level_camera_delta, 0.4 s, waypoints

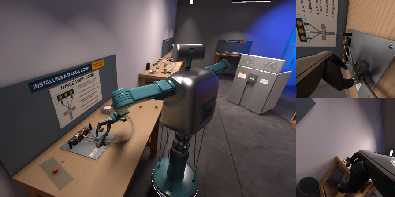R 439 591 1548, -45 76 47, -39 -64 66, 18, tips 17 23 106, 17 70 108, 6 44 75. L -293 653 730, -24 74 -63, 95 5 -30, 21, tips 15 -22 124, 15 -72 125, 7 -44 70. Base. Camera 723, 2 45 90, 100 -4 0

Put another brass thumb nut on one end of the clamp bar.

R500500500500500500501t500500500i500500500m500500500 L500456500t500500500i500501499m500500505 B500500500
